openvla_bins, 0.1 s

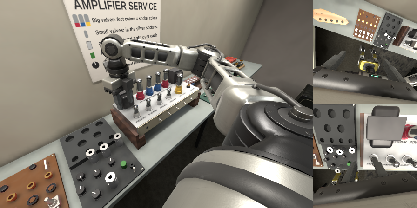R -126 -4 481, 0 79 62, 54 -52 66, 47. L -351 -77 -32, 0 79 62, 67 -46 59, 110. Base. Head -48 38. Camera 498, 0 -79 -61

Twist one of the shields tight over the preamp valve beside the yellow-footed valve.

122 136 129 128 117 119 108 128 128 128 128 128 128 255 128 128 128 128 128
